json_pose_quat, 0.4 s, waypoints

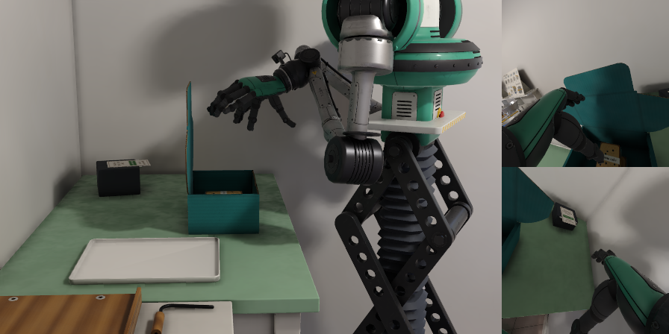R 404 -110 173, 1 -1 -100, 100 9 1, 96, tips 15 -36 106, 21 130 107, 4 130 109, -13 131 105, -31 125 83. L 343 177 242, 47 22 -85, -38 -82 -42, 96, tips 15 14 122, 21 -106 124, 4 -107 124, -13 -108 121, -27 -102 103. Base. Camera -393 1464 460, 46 -86 -22, -88 -47 0
{"right": {"position": [0.404, -0.110, 0.173], "rotation": [0.006, 0.674, 0.738, 0.000], "gripper": 0.096, "thumb": [0.015, -0.036, 0.106], "index": [0.021, 0.130, 0.107], "middle": [0.004, 0.130, 0.109], "ring": [-0.013, 0.131, 0.105], "little": [-0.031, 0.125, 0.083]}, "left": {"position": [0.343, 0.177, 0.242], "rotation": [0.171, -0.931, 0.243, -0.210], "gripper": 0.096, "thumb": [0.015, 0.014, 0.122], "index": [0.021, -0.106, 0.124], "middle": [0.004, -0.107, 0.124], "ring": [-0.013, -0.108, 0.121], "little": [-0.027, -0.102, 0.103]}, "base": [0.000, 0.000, 0.000]}

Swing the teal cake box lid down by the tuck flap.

{"right": {"position": [0.404, -0.109, 0.173], "middle": [0.004, 0.129, 0.109], "ring": [-0.013, 0.130, 0.105], "little": [-0.031, 0.125, 0.084]}, "left": {"position": [0.419, 0.193, 0.327], "rotation": [0.194, -0.893, 0.349, -0.206], "thumb": [0.015, 0.014, 0.123], "index": [0.021, -0.108, 0.124], "little": [-0.028, -0.106, 0.101]}}
